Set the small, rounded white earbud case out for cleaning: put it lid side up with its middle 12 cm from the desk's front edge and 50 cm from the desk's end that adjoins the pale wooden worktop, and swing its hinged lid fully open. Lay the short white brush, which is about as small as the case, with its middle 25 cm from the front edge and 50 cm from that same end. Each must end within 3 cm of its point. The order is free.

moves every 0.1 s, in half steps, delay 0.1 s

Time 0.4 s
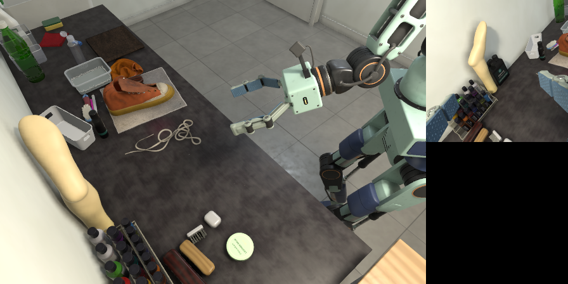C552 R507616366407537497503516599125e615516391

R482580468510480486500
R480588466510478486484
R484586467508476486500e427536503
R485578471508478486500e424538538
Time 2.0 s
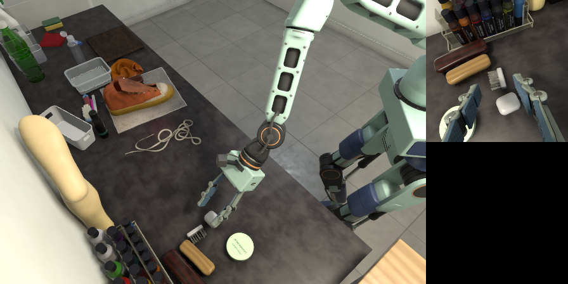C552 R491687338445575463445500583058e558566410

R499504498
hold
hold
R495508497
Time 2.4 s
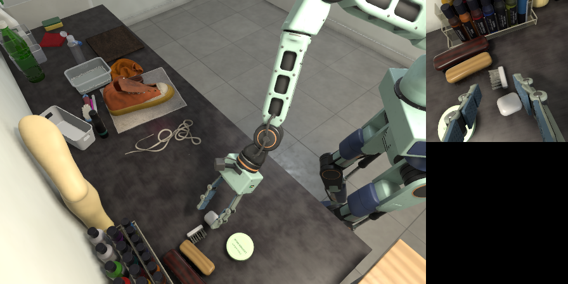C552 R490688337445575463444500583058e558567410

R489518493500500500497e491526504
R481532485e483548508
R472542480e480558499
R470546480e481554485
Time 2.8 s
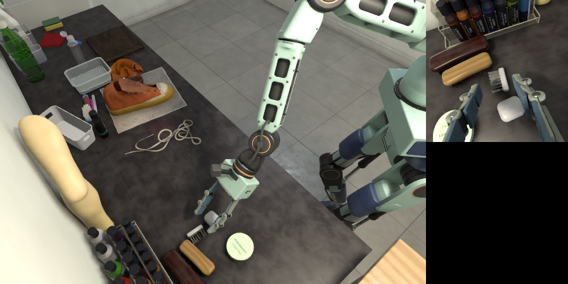C552 R486694334445575463444500583055e555575410

R474542483e485546479
R481532487e488538482
R484526490e491530485
R490518491e495520488
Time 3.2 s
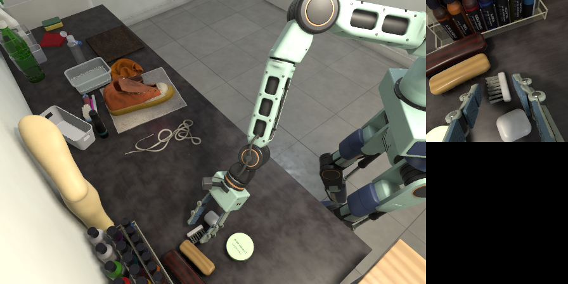C552 R482701331445575463444500583055e552582407

R493512496e498510493
Re499504498
hold
R501500498
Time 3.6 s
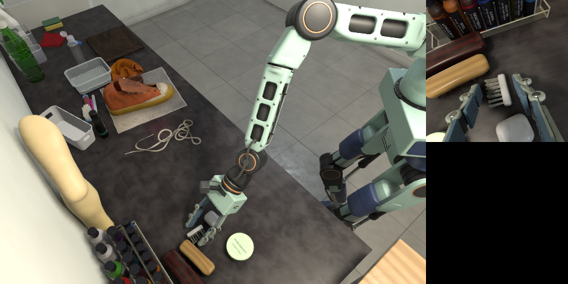C552 R480703331445575463444500583055e552585405

R501500498499500502477
hold
hold
hold
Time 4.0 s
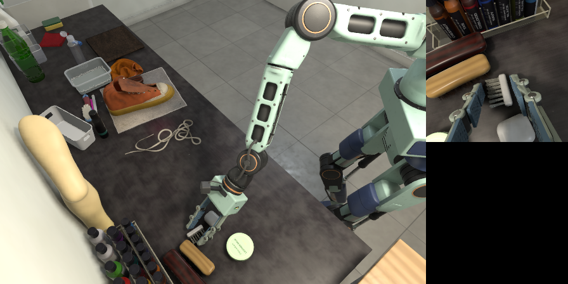C552 R481703330444575463444499583037e551586405

hold
hold
R499498502
R500484500
R500472500
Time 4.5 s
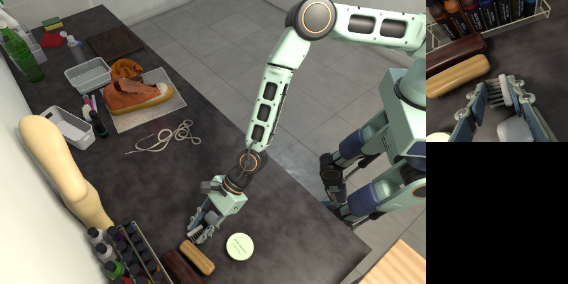C552 R481703331444575463444500583036e552584406

R500480500
hold
R500500500
hold
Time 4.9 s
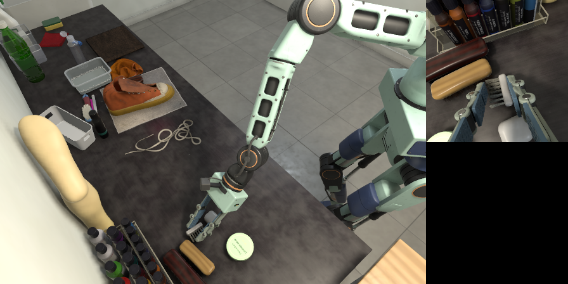C552 R481699331444575463444499583036e552582405

R499498502
R500490506
R500480516500502500500
R500472537500504500500
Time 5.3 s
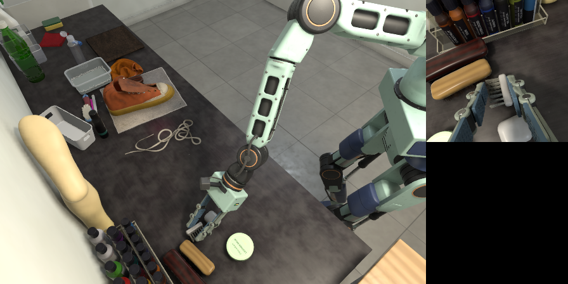C552 R481698332444575463445500583036e553580407

R501474558501506498500
R502484579499510498500
R503498592498514499500e514502578
R502504596500516500500e517512583
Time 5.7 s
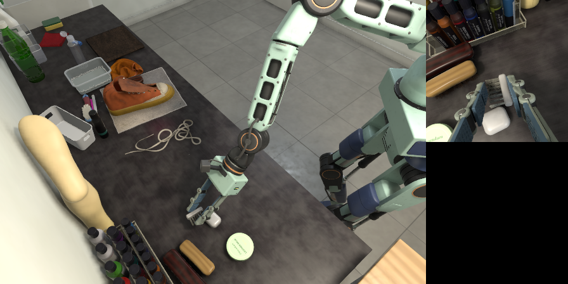C552 R481693346443575467450500587036e556576419

R501506598500514500500e520508574
R502510594500514500500e521512570
R501514589500512500500e522522572
R501524575500508500500e520534565
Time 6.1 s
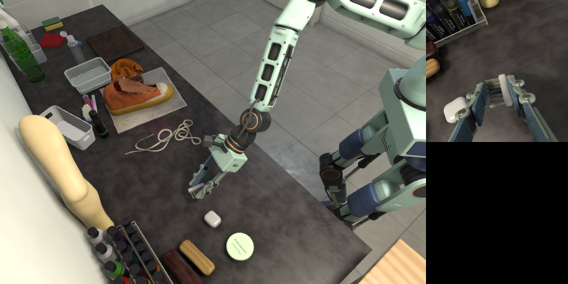C552 R481695367439575473460500592036e561579435

R502530556500504500500e518546558
R500532537
R501526521499502502500e507538527
R500518508e506528518
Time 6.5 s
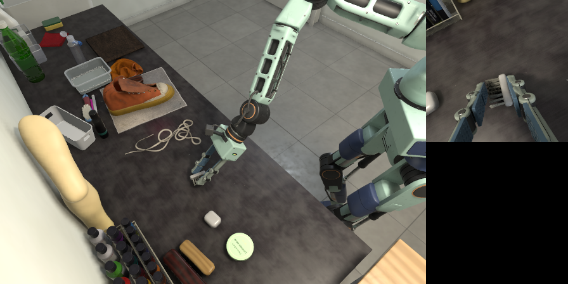C552 R481701378439575475463500593036e563588445

R499510502502500501520e503522511
hold
hold
hold
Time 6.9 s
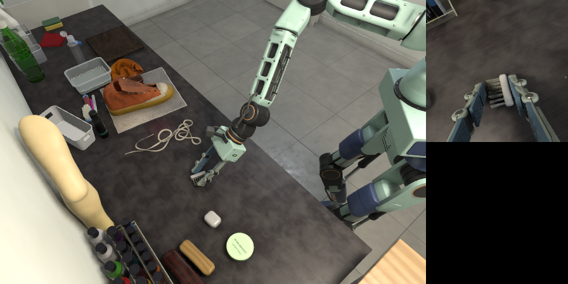C552 R481703379438575476463500593054e564590446

hold
hold
R502490501
R504478501500500500505
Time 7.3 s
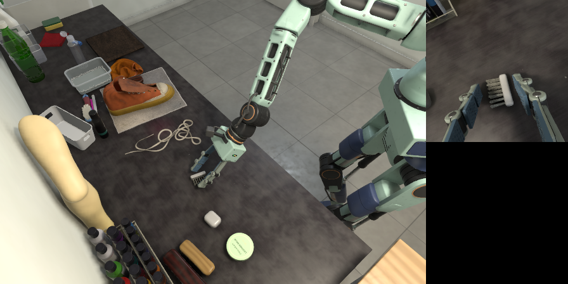C552 R481703379438575476463500593056e564590446

R509458490500496500500
R515444475501490498510
R522446454501482498500
R530458435501476498500
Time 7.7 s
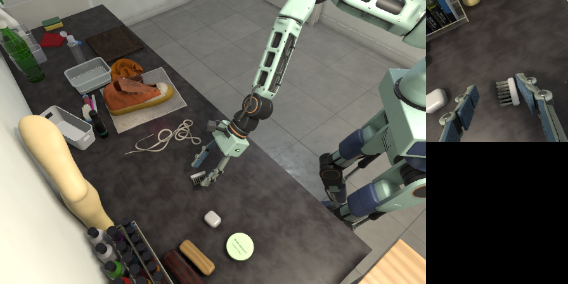C552 R485692373440575471456500590067e565578444

R538476421501470498500
R543492416501468498500
R542504418501470496500e486504476
R537510429501474498500e485512477
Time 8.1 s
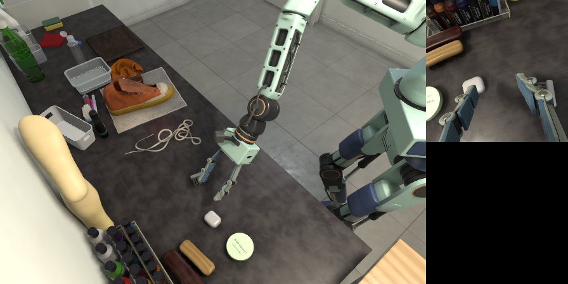C552 R494689356450577460437500578067e563574437

R526512449500482500500e487510480
R516512469500488500500e491510487
R508508486e495506495
Re499500498
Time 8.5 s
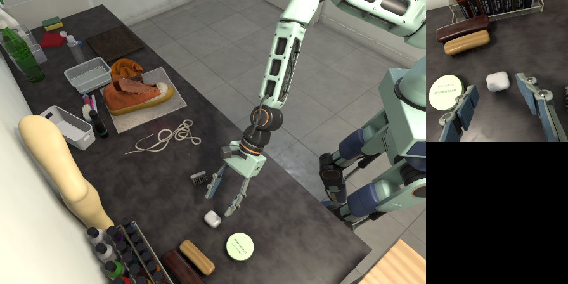C552 R498692348454577455430500571067e561576433

Re500500500
hold
hold
R495510497
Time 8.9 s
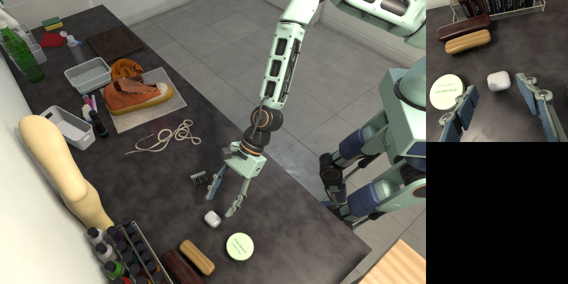C552 R498692348454577455430500571067e561576433

R489520493500500500497
R483534485501502498500
R478540482
R482538481
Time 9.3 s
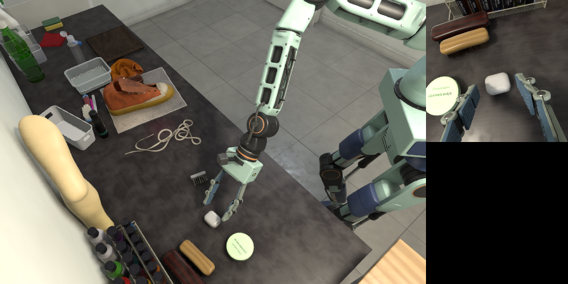C552 R494698345454577455430500572064e557582430

R485530488
R488520491
R494512492
R497506497
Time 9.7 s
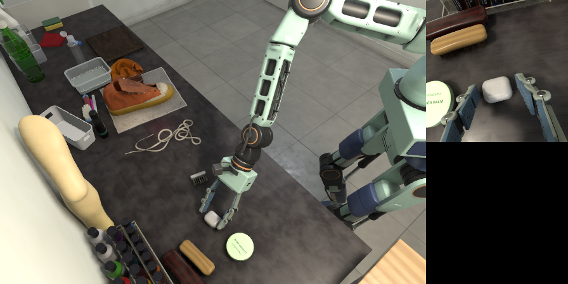C552 R492703342454577456430500572064e555587427

hold
R500500500
R500498500500500500479
hold
hold
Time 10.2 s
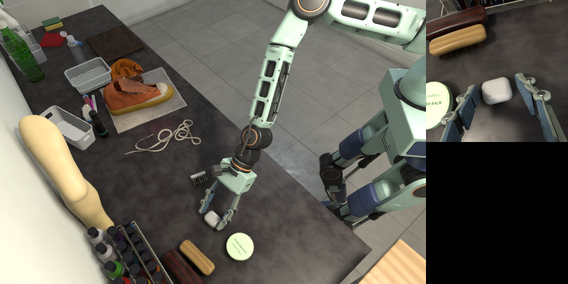C552 R491703343454577456430500572061e555587427

hold
hold
hold
R500498500
R500486500
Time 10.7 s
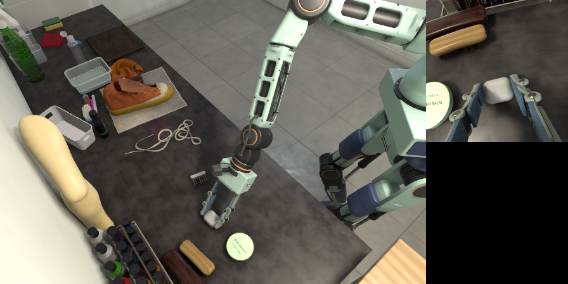C552 R492703343454577456430500572047e555587427

R500474500
R500478500
hold
hold
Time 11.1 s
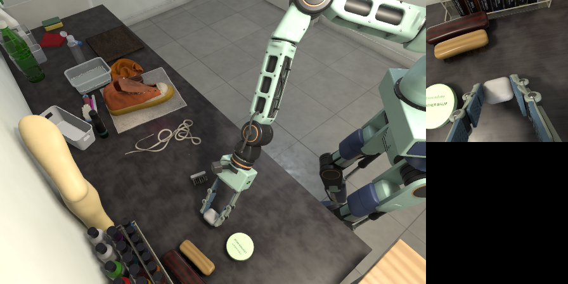C552 R492700343454577456430500572047e556583426

hold
R502488507
R504478516499502502500
R509472529500510500500
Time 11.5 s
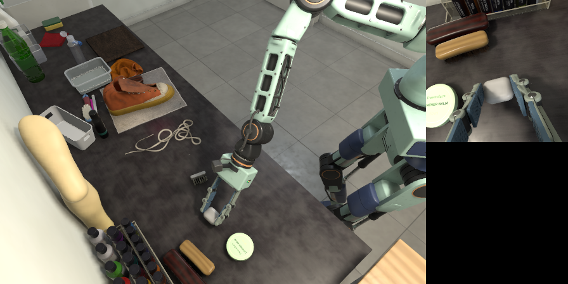C552 R492697344454577456431500572047e557581428

R513472543500520500500e520488542
R517482554500532500500
R520496559500540500500
R519502561500546500500
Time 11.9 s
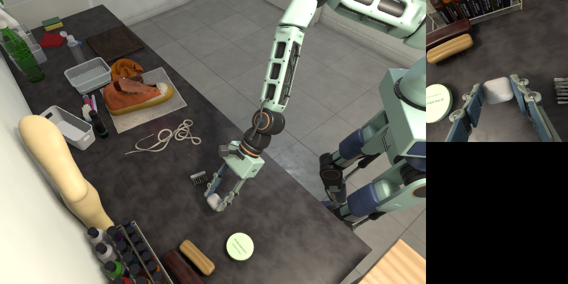C552 R496693355445577467449500586047e561581438

R519504561500546500500
R519504563500546500500
R517504562500546500500
R517504560500544500500e502518509
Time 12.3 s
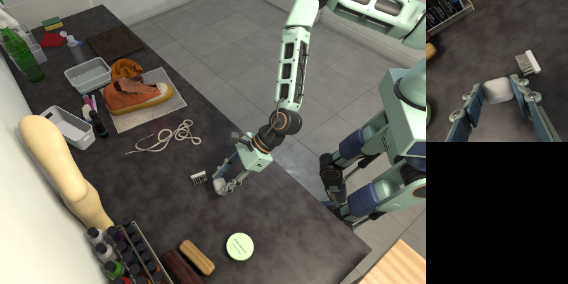C552 R500694369437577487481501598047e563585444

R517504562502546499500e501520511
R517504560502546499500e498518501
R515504560500546500500e497514497
R515506560500542500500e498516499
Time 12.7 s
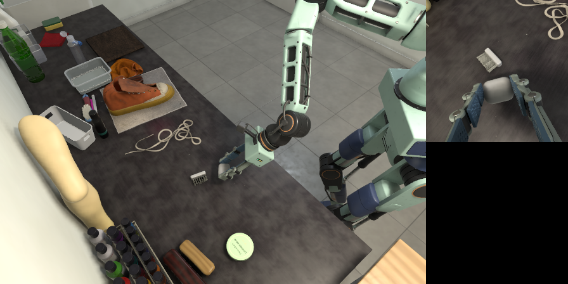C552 R503695381436577507512500599047e563589445

R515512560502538501500e499518504
R514522556502526501500e505522514
R512530547501516498500
R507530535
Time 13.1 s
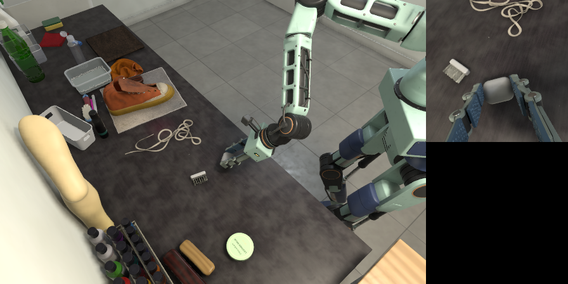C552 R507699394440577523536500593047e564594448

R505526520500502500500
R504520509
R499510502500500500517
R500504500
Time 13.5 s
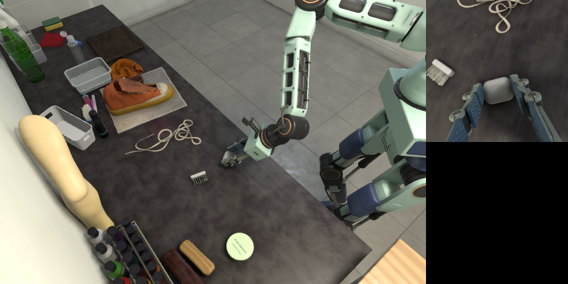C552 R507703397441577524537500593049e565596449

hold
hold
hold
hold
R501492498497502495500
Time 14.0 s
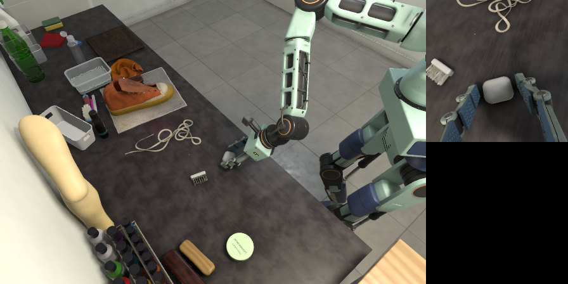C552 R507704397441577524537500593064e565596449

R501480498492506490500
R502468499484516483500e517472521
R502462499475528479500e522476527
R501468498467548483500e517492521
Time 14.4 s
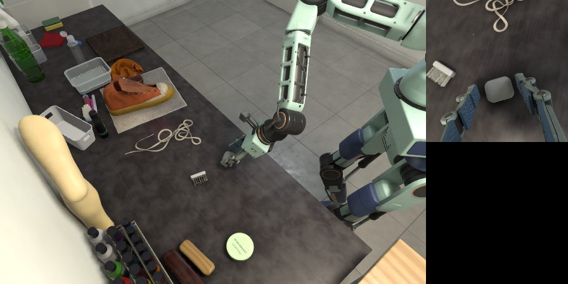C552 R508698397450584521545504589064e568591452

R497482497462568488500e512512518
R496490499461578490500e511528520
R495492503461582492497e511536520
R495496503465586493500e511536520
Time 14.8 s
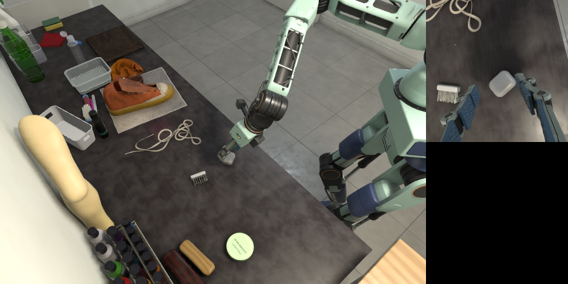C552 R507694397469594516584519551064e570596456

R495496503469588494500
R496500499474592495500e498532499
R498500501481596495500
R498502501483598495500e489524487
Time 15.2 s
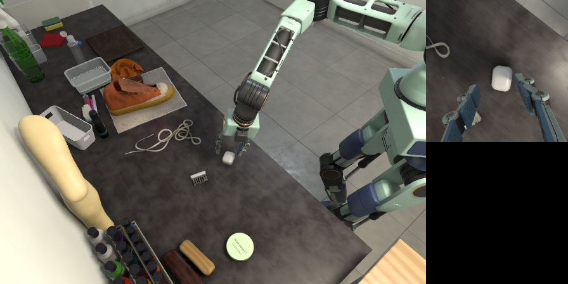C552 R507694397482598511596519481061e570602456

R496500501485600496500e492526490
R498502499485598494497
R496500501485598494500e497520495
R497502503486600496500
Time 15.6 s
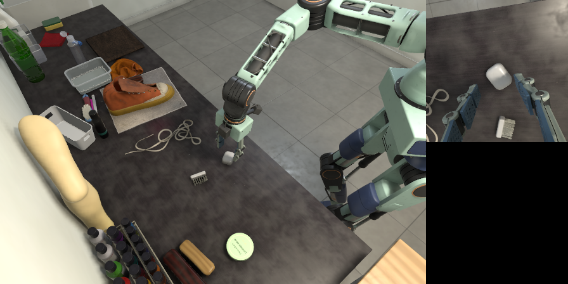C552 R506694397493599508564511424061e569606455

R497502503488600497500e507522506
R499502502490600497500
R500502500492598498500e507516506
R500502500496600501500
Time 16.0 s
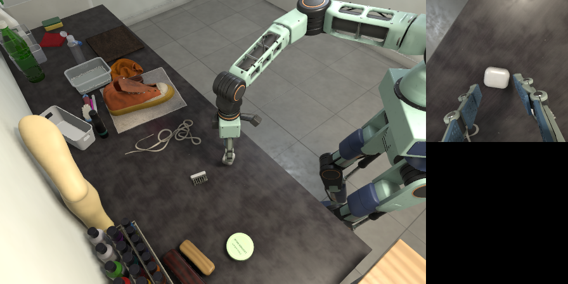C552 R506694398500600501485501401058e570611456

R500504500500602500500e505512503
R498502499500600500500
R498504499500602500500e502510501
R499504502500602500500
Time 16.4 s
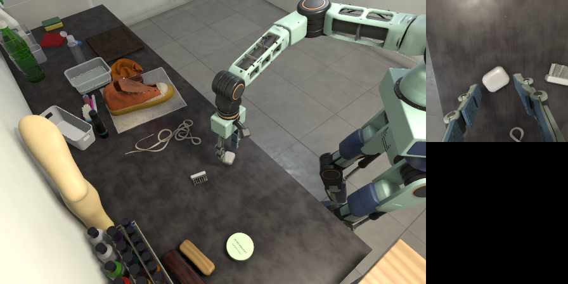C552 R505695398500600500421500439058e570613456

R500504500500602500500e504516501
R500502500500596500500
R500504500500590500500e502508501
R500502500500568500500
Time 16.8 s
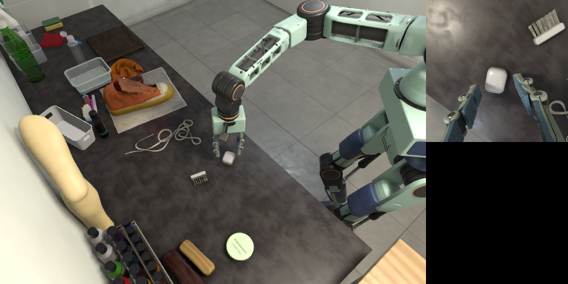C552 R505696398500600500400500501058e571615456

R501500498500542500500
R500500500500520500500e502506501
hold
hold
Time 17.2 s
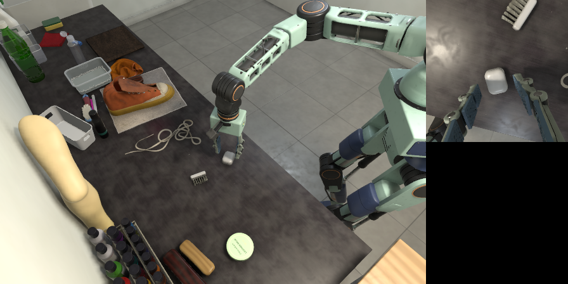C552 R506696398500600500407500537058e571616456

R500500500500500500500
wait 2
Re492462498
Re485416494
R500500500
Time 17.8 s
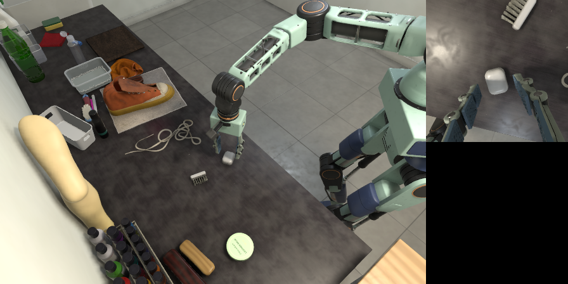C552 R505696398500600500407500537058e569607455

R502500501
hold
Re481386464
R502500501e467316423
